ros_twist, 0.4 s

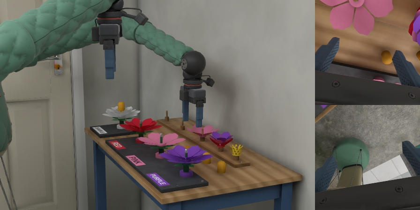R 547 -372 362, 0 0 -100, 0 -100 0, 110. L 811 103 105, -1 0 -100, 38 -93 0, 90. Camera 612 -1720 565, 4 98 -21, 100 -4 -1

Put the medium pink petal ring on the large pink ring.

right_twist: {linear: {x: 0.000, y: 0.000, z: 0.000}, angular: {x: 0.00, y: 0.00, z: 0.00}}
right_gripper: {position: 0.110}
left_twist: {linear: {x: 0.025, y: 0.086, z: -0.048}, angular: {x: 0.01, y: -0.02, z: 0.01}}
left_gripper: {position: 0.090}
